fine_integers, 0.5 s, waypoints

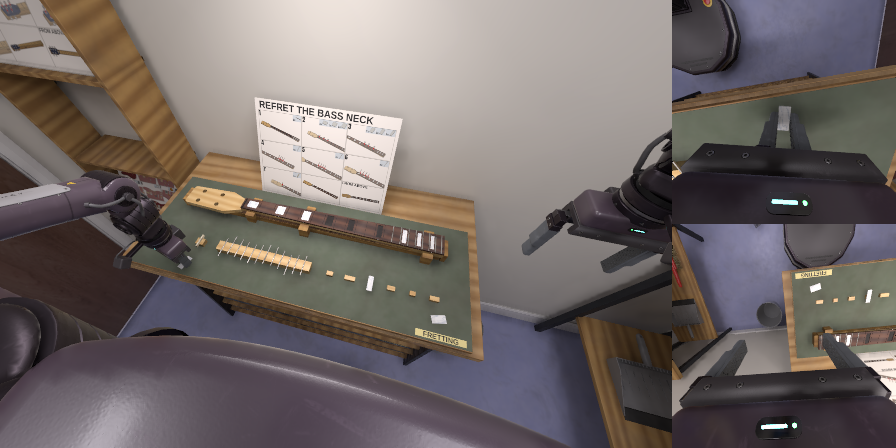R 420 -291 305, 0 0 -100, 0 100 0, 110. L 330 523 28, 0 0 -100, 24 97 0, 16. Base. Head 16 54. Camera 124 21 675, 56 16 -82, 27 -96 0
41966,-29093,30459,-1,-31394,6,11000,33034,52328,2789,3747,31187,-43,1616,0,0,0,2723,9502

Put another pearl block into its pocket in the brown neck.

41956,-29095,30462,0,-31394,-12,11000,35591,49278,7280,3255,31261,42,64,-7,21,1,2721,9502
